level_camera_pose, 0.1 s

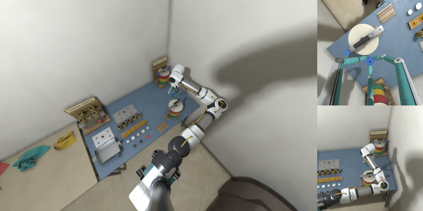R 139 829 615, 0 100 1, -89 -1 46, 21, tips 0 -17 199, 15 9 199, -14 9 199. Base. Head -46 59. Camera 1102, 0 86 51, 100 0 0
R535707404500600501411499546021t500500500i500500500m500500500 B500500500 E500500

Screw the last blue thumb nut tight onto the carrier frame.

R528711389499600500400500510007t500512496i487492495m515489494
